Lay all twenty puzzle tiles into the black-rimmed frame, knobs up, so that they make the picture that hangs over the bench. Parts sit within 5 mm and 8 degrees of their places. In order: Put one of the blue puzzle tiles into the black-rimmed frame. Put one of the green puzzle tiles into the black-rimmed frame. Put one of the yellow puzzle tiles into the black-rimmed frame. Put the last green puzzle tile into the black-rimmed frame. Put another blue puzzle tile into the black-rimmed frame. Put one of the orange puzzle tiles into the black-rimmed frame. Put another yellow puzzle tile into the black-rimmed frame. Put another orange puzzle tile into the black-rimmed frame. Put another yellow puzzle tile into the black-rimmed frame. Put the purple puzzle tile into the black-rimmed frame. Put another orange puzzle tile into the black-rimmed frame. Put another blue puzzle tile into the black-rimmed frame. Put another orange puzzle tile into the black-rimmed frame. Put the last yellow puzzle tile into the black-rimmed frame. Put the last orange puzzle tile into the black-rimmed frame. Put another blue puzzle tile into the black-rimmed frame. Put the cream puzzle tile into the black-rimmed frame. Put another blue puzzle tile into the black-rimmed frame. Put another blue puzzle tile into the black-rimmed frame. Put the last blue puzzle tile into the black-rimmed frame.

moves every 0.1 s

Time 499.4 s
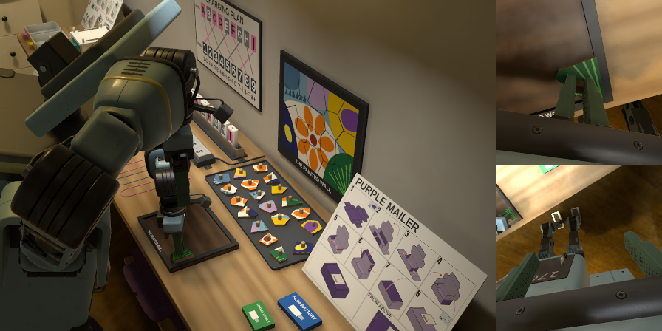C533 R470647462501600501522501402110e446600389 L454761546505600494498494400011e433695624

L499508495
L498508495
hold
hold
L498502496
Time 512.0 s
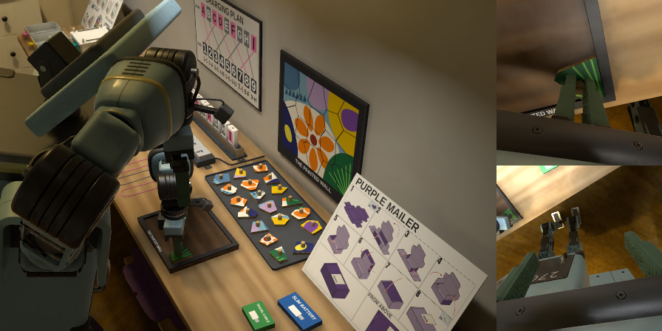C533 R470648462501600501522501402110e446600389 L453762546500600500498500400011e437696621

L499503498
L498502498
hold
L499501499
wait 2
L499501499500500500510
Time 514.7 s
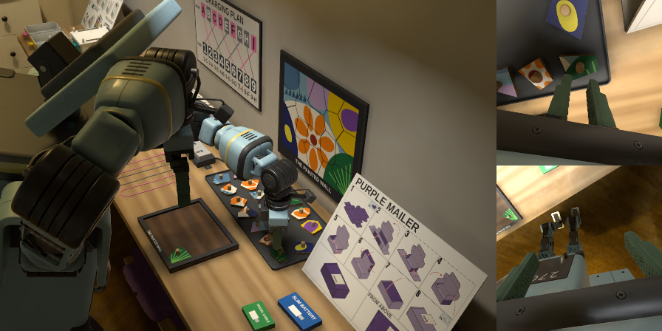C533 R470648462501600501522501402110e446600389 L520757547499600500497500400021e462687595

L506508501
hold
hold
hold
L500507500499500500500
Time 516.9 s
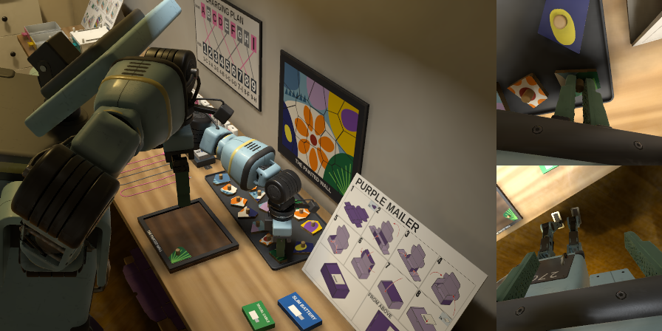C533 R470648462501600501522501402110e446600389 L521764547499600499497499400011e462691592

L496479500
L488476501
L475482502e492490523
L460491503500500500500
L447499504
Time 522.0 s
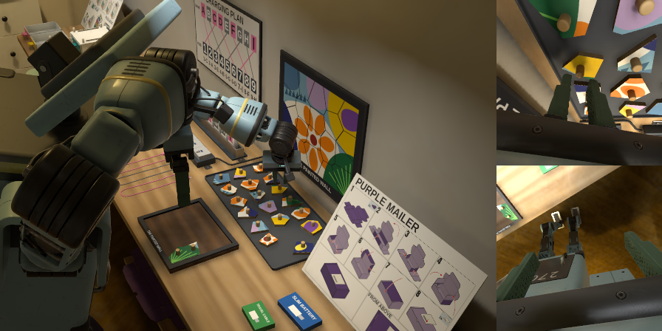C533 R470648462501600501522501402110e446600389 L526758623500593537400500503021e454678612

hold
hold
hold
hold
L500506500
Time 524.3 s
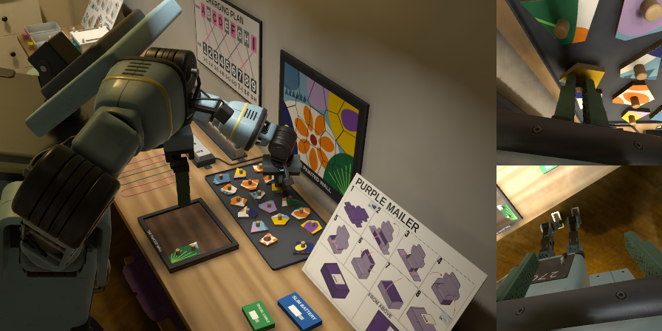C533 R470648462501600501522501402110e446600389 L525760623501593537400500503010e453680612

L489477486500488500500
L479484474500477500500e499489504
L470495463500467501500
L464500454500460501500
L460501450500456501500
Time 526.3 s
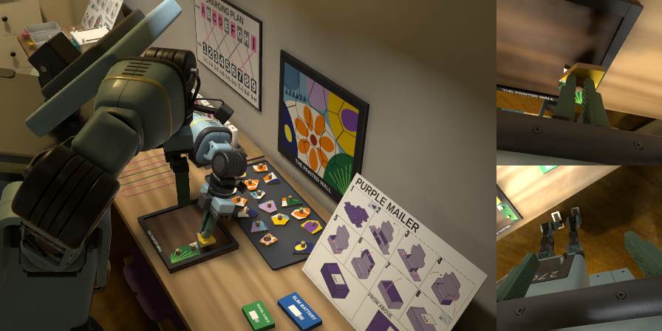C533 R470648462501600501522501402110e446600389 L470754555467592481548499412010e439689623

L500514500
L500515500
L501511500
L500507498
L499505496
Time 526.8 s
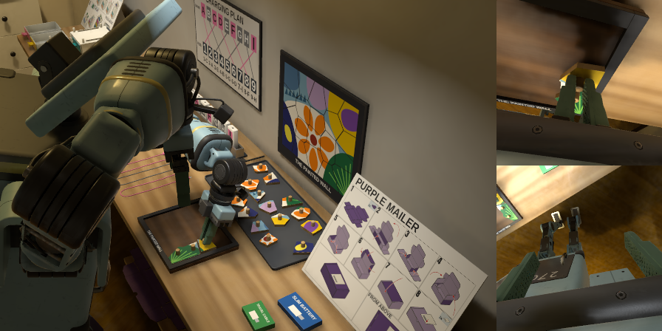C533 R470648462501600501522501402110e446600389 L470760555467592481547499412010e439691622

L498503497
L498503498
hold
hold
L500501499500500500510
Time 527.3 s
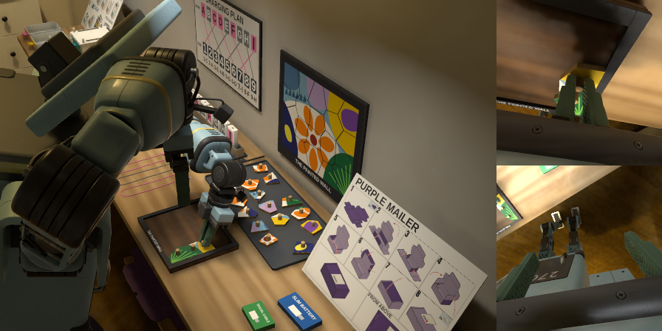C533 R470648462501600501522501402110e446600389 L469761554467593482547499412010e439692621

hold
hold
hold
L500498501e501495501
L500492501
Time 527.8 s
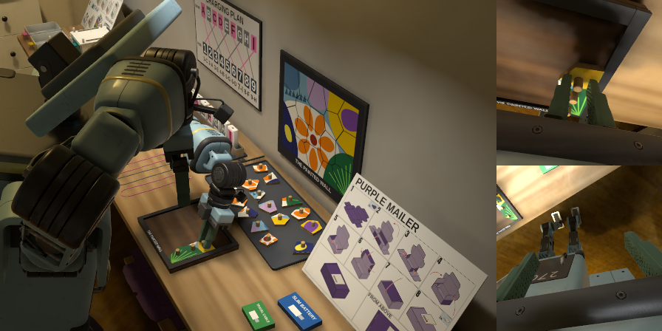C533 R470648462501600501522501402110e446600389 L469762554467593482547499412020e439692621

L501485501
L505486504501500499500
L512490510501500498500
L524495521502500496500
L534498530503500495500
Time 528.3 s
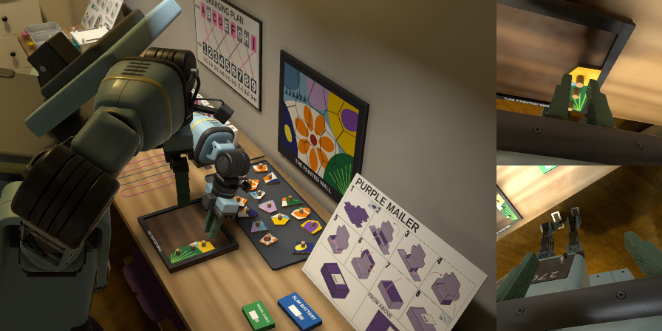C533 R470648462501600501522501402110e446600389 L475756559470594483547499412020e439688623

L542499536503500494500
L546500539504500493500
L546500540504500493500e509491496
L546499540504500492500e511491494
L547499540504500492500e512493492
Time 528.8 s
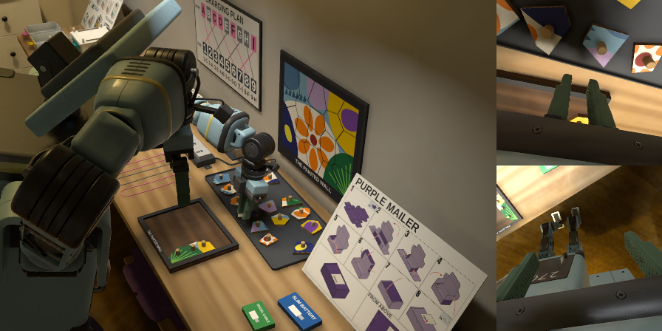C533 R470648462501600501522501402110e446600389 L499756579482598489547499412020e443684621

L547500540504500492500
L546501539505500493500
L547500540505500492500
L544499537504500492500
L539501533504500493500
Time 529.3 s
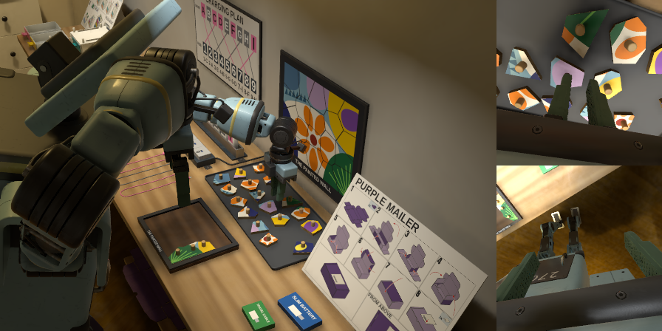C533 R470648462501600501522501402110e446600389 L524756601495600497548499412020e452683612

L529508524503500495500
L518514514502500497500
L509511507
hold
L500501500
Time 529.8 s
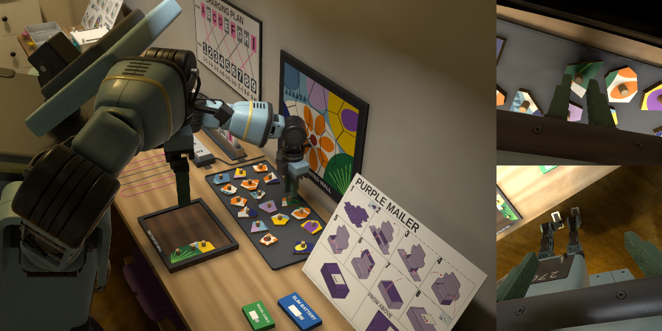C533 R470648462501600501522501402110e446600389 L533759608500600499548500412020e459684603

hold
L500502500
L500506500
L500510500
L500512500
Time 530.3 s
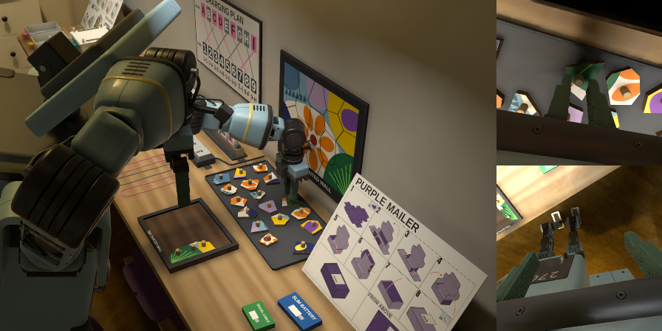C533 R470648462501600501522501402110e446600389 L532762608500600500547500412020e459686602

L501510500
L500507500
hold
hold
hold
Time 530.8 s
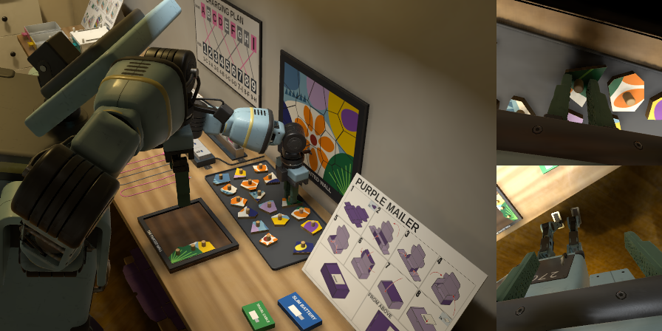C533 R470648462501600501522501402110e446600389 L533765608500600500547500412020e459687599

L500500500500500500493
hold
hold
L500500500500500500495
hold
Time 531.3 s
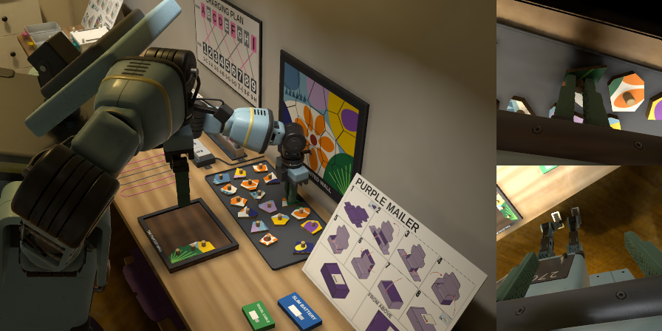C533 R470648462501600501522501402110e446600389 L533765608500600500547500412011e459687599

L500500500500500500496
hold
L500500500500500500496
L500498500
L500491500
L499483500500501500500
L494477496500503500500e489486524
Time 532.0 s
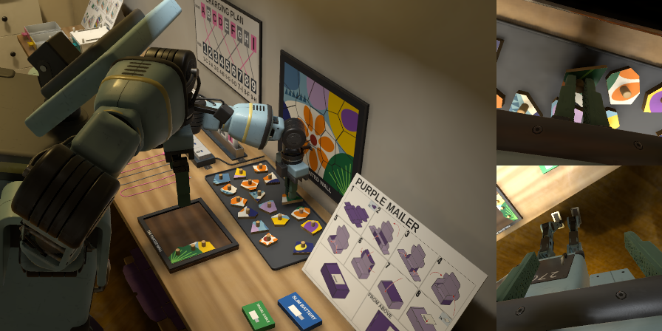C533 R470648462501600501522501402110e446600389 L532760608500600500546500411011e458685602

L486477491500506500500e483485531
L475485485500511500500e477490534
L468495480499515500500
L460501475499518501500
L453501470500521501500
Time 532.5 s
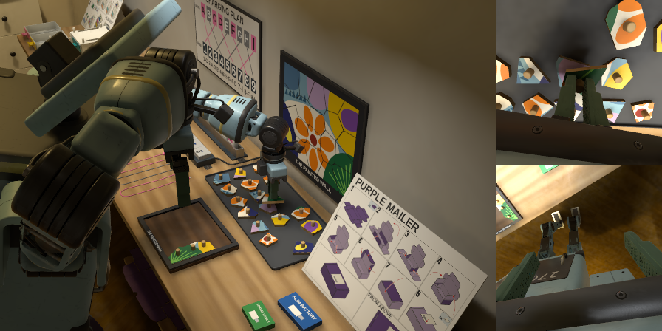C533 R470648462501600501522501402110e446600389 L516755598500600500522500403011e446681620

L449500467500523500500
L446501465499524501500e475497520
L445502464499525501500e479496516
L445501464500526501500
L446501465500525501500
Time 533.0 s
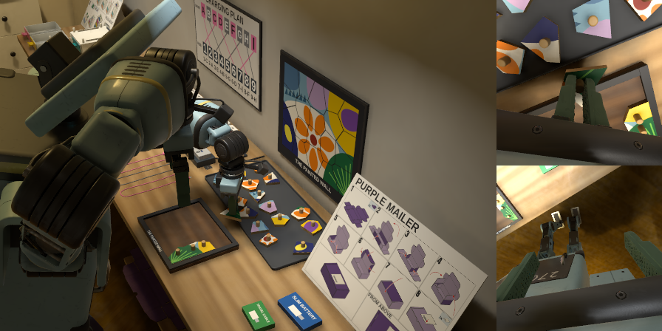C533 R470648462501600501522501402110e446600389 L487755579500600500477500403011e433680630

L446501465500525501500
L445501464499525501500
L446501465500525501500e497504500
L448501466500524501500e502505497
L452500468500523500500e506508495
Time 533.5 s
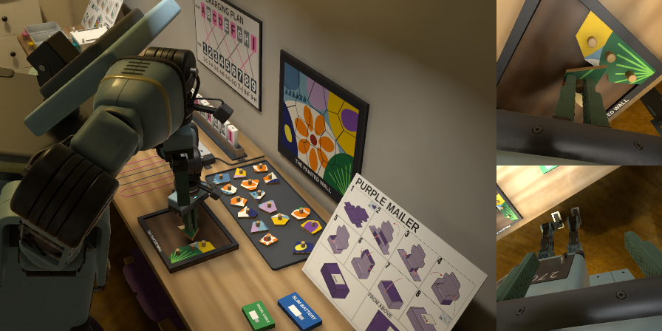C533 R470648462501600501522501402110e446600389 L457755560500600500436500423011e429682631

L458502474500519501500e507510493
L472503482500513501500e506509494
L485503490500507500500e504506496
L494503496
L499501499
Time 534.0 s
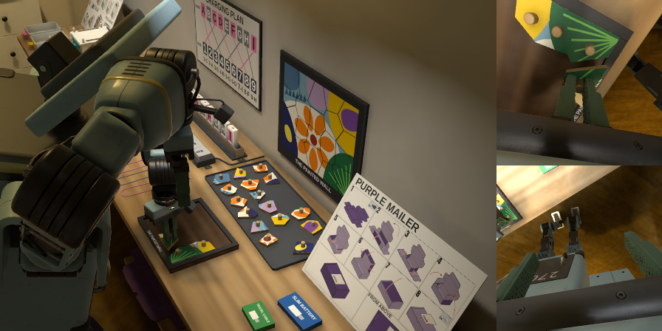C533 R470648462501600501522501402110e446600389 L447756554500600500424500435011e432686628

hold
hold
L500506499
L499512499499500501500
L499513500
L500510500500499500500
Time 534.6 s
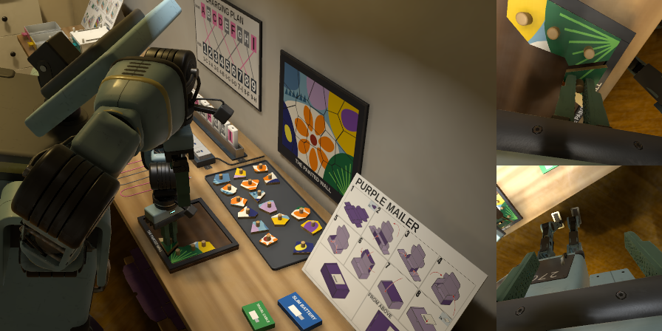C533 R470648462501600501522501402110e446600389 L446760553499600499424498435011e432688628

L500507498
L500504496
L500503496
L499502498
hold
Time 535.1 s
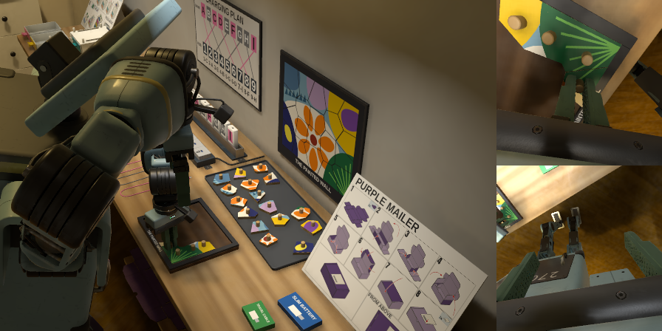C533 R470648462501600501522501402110e446600389 L446762552499600500424499435011e432690627

hold
L498501500500500500510
hold
hold
hold
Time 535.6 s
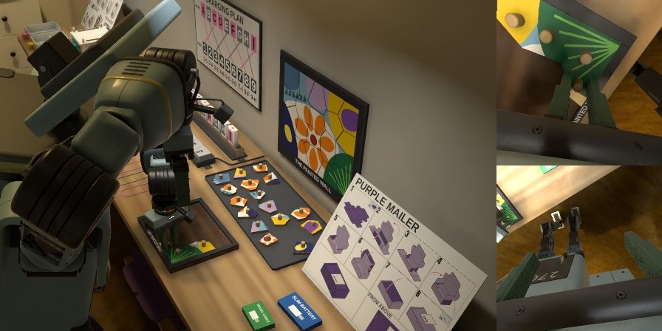C533 R470648462501600501522501402110e446600389 L446762552500600500424499435021e432691627

L501495500
L500487500
L504482501
L512484503499499500500
L525489506498497499500
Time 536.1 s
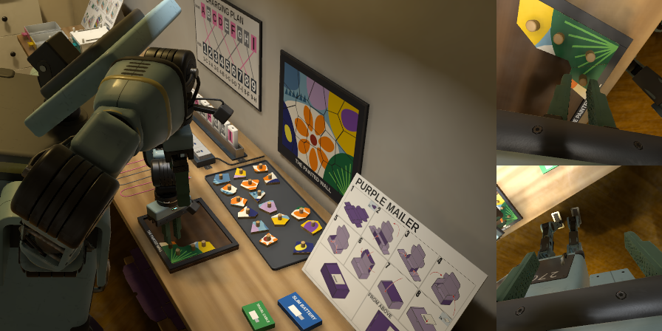C533 R470648462501600501522501402110e446600389 L450756553500600498425499434021e433687628

L541495510498494498500e502487503
L552499514498492497500e505489501
L560500516497492497500e506492499
L562500516497492497500e508495497
L565498517497491495500e511495494
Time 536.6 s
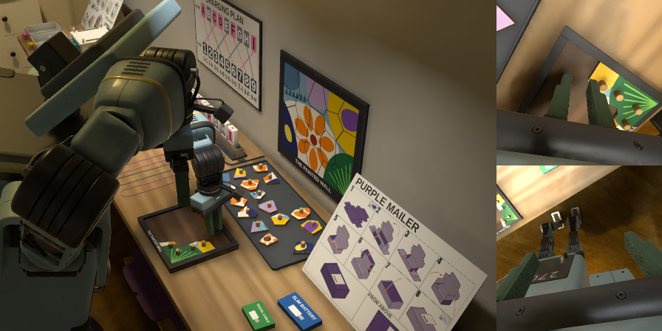C533 R470647462501600501522501402110e446600389 L480755561506600494436499424021e435682628

L563500516497491495500e514498491
L564500516497491495500
L564499516497492496500
L563500516497492496500
L564500516498491495500
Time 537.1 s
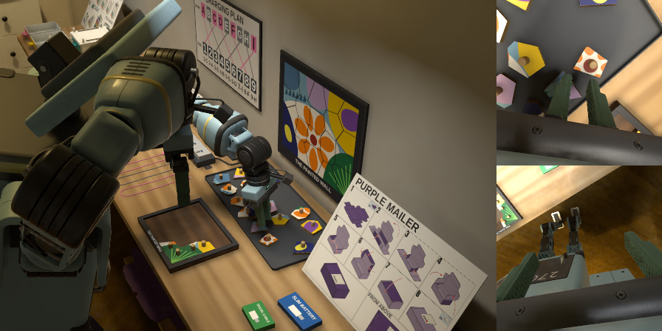C533 R470648462501600501522501402110e446600389 L515755570514598490449499414021e445683620

L563500516498491495500e525501474
L561500516498491495500e526500470
L556500514499492495500e525502467
L545505511499494496500e522505467
L532512507500496497500e517507471
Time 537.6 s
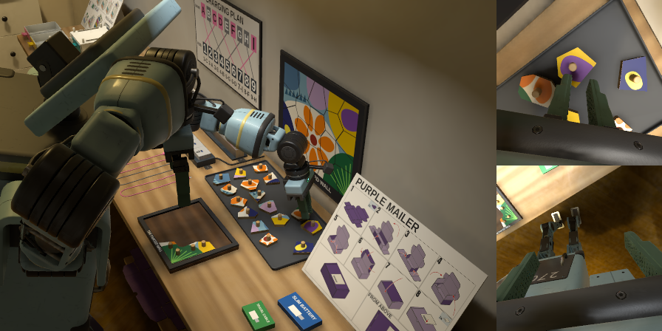C533 R470648462501600501522501402110e446600389 L544756577523597489461499408021e458684604

L518514504500497498500
L507509501
hold
hold
hold
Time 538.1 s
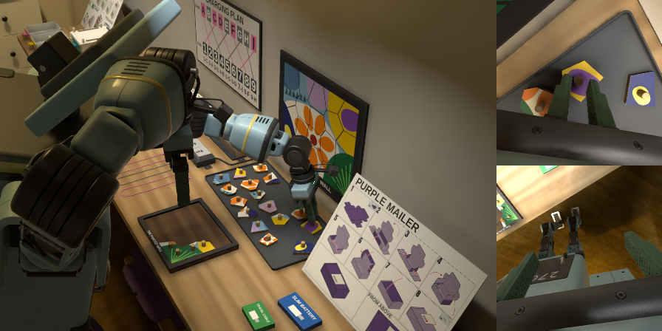C533 R470648462501600501522501402110e446600389 L547759578524596490463499407021e461686598

L500500500
L500501500
L500505500
L500509499
L500511499
L500511500
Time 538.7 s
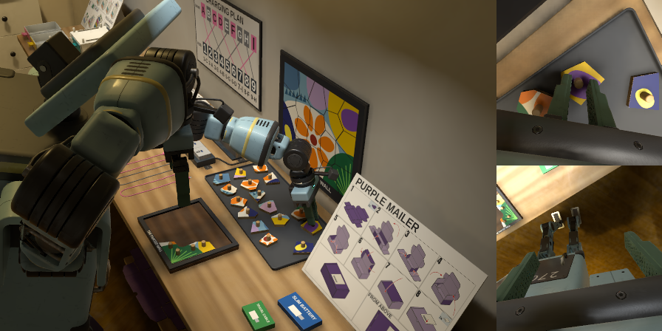C533 R470648462501600501522501402110e446600389 L547762578524596490463499407021e461687597

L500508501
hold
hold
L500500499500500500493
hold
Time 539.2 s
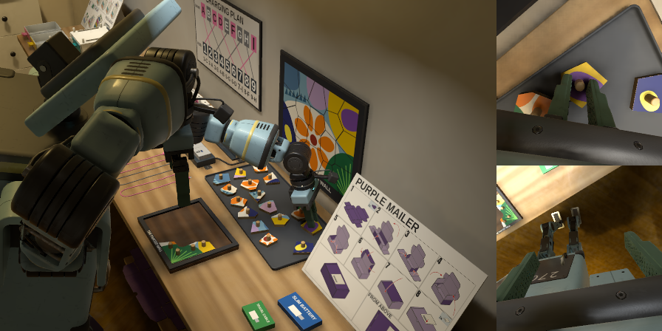C533 R470648462501600501522501402110e446600389 L547764578524596490463499407020e461689596

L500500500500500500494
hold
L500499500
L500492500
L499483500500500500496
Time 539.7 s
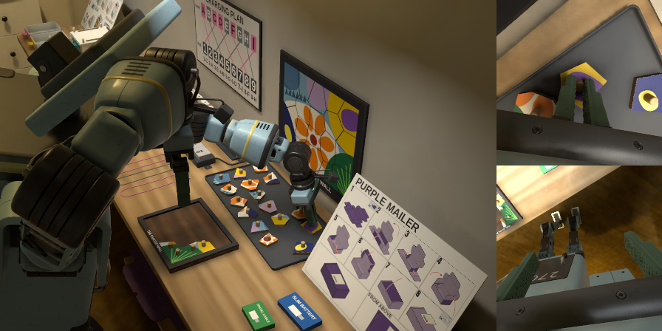C533 R470648462501600501522501402110e446600389 L547763578524596490463499407011e461688596

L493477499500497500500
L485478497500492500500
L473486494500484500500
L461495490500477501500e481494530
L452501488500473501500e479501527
